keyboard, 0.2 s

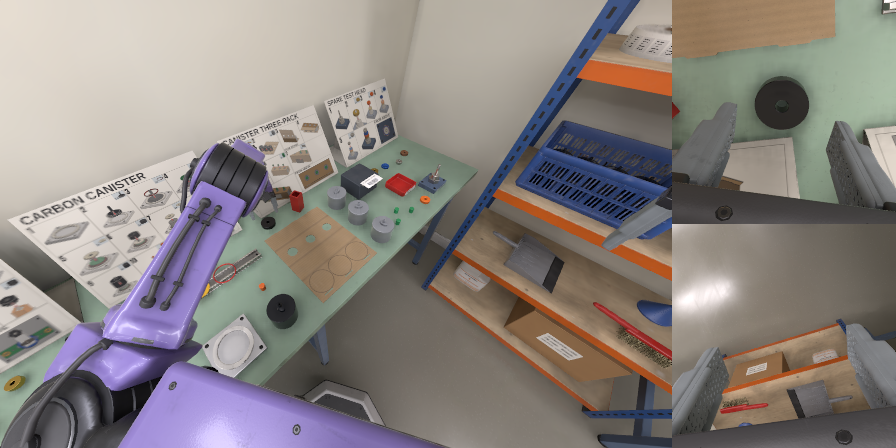R 393 231 132, -1 100 0, -59 0 81, 94. L -256 575 554, 0 100 -1, -89 0 -45, 72. Base. Camera 648, 0 76 65, 100 0 0

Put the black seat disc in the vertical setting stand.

-
